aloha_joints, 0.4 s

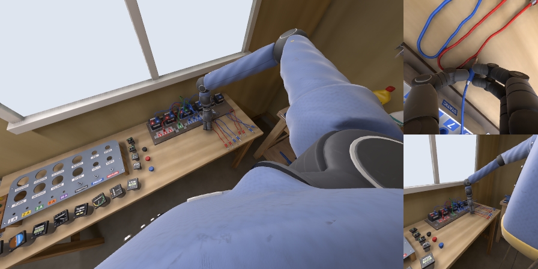R joints 85 42 -121 95 -66 -2 3, 670 -341 13, -17 -8 -98, -77 64 8, 5, tips 0 -15 158, 15 12 160, -15 13 160. Torso joints 912. Base. Head -24 57. Camera 122 -36 865, 50 -22 -84, -40 -92 0
[1.481, 0.729, -2.109, 1.664, -1.149, -0.034, 0.047, 0.03, 0.000, -0.015, 0.158, 0.015, 0.012, 0.160, -0.015, 0.013, 0.160, 0.912, 0.000, 0.000, 0.000, -0.411, 0.988]

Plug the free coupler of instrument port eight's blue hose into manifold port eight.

[1.480, 0.729, -2.109, 1.664, -1.148, -0.035, 0.047, 0.00, 0.000, -0.010, 0.156, 0.015, 0.008, 0.159, -0.015, 0.008, 0.158, 0.912, 0.000, 0.000, 0.000, -0.409, 0.987]
